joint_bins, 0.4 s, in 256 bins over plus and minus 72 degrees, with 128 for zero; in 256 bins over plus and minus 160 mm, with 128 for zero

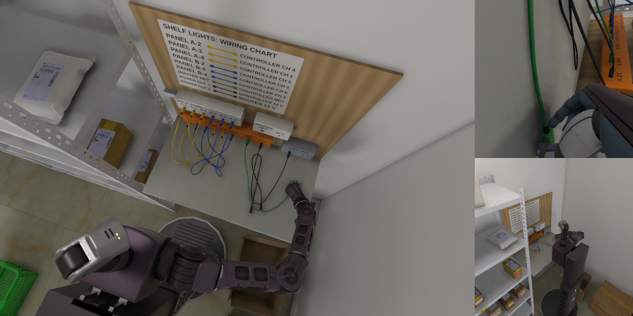R joints 15 71 -37 72 141 -30 -140, 494 -456 860, 66 -25 -71, 34 94 0, 12, tips 12 22 105, 13 56 105, 6 36 62, -9 34 55, -18 33 50. Torso joints 705. Base. Camera 170 -274 1977, 31 10 -94, 31 -95 1

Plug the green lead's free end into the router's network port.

128 128 128 128 128 128 128 16 128 132 128 128 125 128 128 128 128 128 128 128 128 128 128 128 128 128 128
